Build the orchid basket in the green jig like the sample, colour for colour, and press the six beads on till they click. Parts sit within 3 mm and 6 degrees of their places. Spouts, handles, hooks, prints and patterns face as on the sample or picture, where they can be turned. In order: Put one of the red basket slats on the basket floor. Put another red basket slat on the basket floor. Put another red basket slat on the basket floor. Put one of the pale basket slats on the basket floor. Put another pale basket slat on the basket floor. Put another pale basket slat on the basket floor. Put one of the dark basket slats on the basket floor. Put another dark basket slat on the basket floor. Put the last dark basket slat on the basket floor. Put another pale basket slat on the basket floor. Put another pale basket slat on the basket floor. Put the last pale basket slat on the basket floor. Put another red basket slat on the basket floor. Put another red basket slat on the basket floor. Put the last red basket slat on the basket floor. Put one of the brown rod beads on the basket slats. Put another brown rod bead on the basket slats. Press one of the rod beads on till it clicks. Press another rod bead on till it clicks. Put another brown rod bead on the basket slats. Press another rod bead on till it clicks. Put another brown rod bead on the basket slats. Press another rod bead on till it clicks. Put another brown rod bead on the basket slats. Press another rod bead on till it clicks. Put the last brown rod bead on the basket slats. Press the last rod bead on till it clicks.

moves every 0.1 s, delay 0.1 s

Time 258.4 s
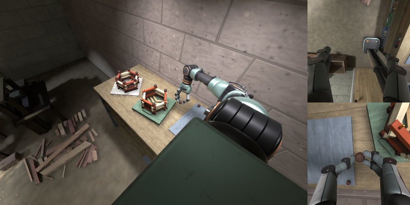C550 R547663392489597478432509573016t500484644i512518646m488516646e583591332 L380560227500600500571500570126t500575645i512426647m488426647e423485162 E455550

R441474509503517498500
R439483509503517498500
R436488509503517499500
R436494508503516499500
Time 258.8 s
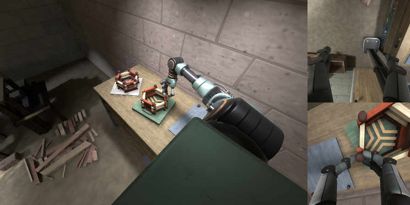C550 R521654397487598486453506588016t500484644i512518646m488516646e570598335 L380560227500600500571500570126t500575645i512426647m488426647e423485162 E455550

R439500507503514499500
R443505504504512499500
R453509502504509499500i500490496
R463510501503506499500i500491497m500494499
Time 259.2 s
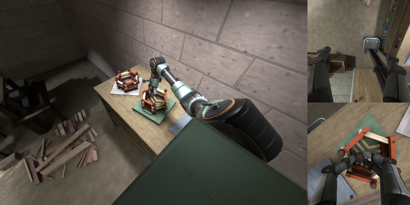C550 R495655400486599493472503596016t500484644i512518646m488516646e546605336 L380560227500600500571500570126t500575645i512426647m488426647e423485162 E455550

R475508500503503500500
R485506500502502500500
R494503499501501500500
R498501499t500507498
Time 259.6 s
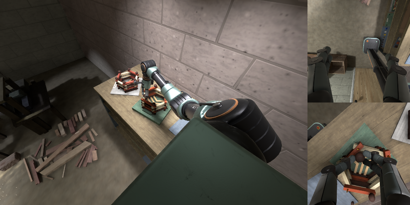C550 R485659401487599496477501597016t500484644i512518646m488516646e534607335 L381560227500600500571500570126t500575645i512426647m488426647e423485161 E455550

Rm500495498
R501499499i500492497
Rt500507498
Ri500493498m500496499
